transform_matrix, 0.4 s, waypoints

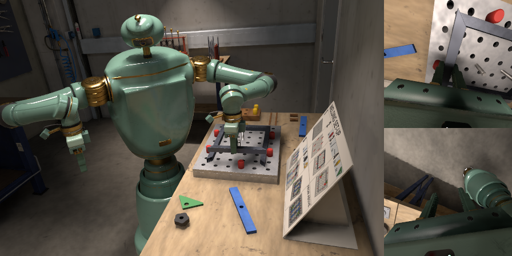R 366 -360 172, 1 0 -100, -100 1 -1, 50. L 468 179 107, 0 1 -100, -77 64 1, 20. Base. Camera 1335 -329 674, -84 33 -42, 41 91 -10
right matrix: -0.010 -1.000 0.009 0.366 -1.000 0.010 0.001 -0.360 -0.001 -0.009 -1.000 0.172; gripper: 0.050
left matrix: -0.640 -0.769 -0.001 0.468 -0.769 0.639 0.010 0.179 -0.007 0.007 -1.000 0.107; gripper: 0.020
base: 0.000 0.000 0.000

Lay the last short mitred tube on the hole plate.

right matrix: -0.013 -1.000 0.002 0.366 -1.000 0.013 0.000 -0.359 0.000 -0.002 -1.000 0.172
left matrix: -0.663 -0.749 -0.003 0.469 -0.749 0.663 0.001 0.171 0.001 0.003 -1.000 0.091; gripper: 0.010
